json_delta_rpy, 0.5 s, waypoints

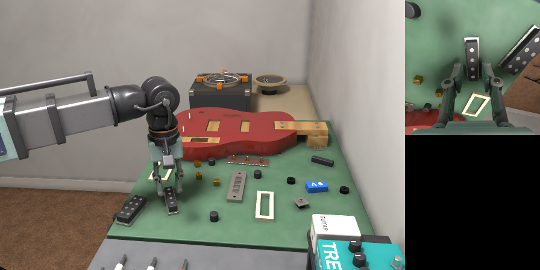R 361 -496 50, 0 0 -100, -37 93 0, 31. Base. Camera -322 -708 526, 88 16 -44, 16 -99 -5

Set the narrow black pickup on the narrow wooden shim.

{"arm": {"position": {"x": 0.8, "y": 0.6, "z": -22.6}, "rotation": {"roll": -0.3, "pitch": 0.4, "yaw": 0.0}}}
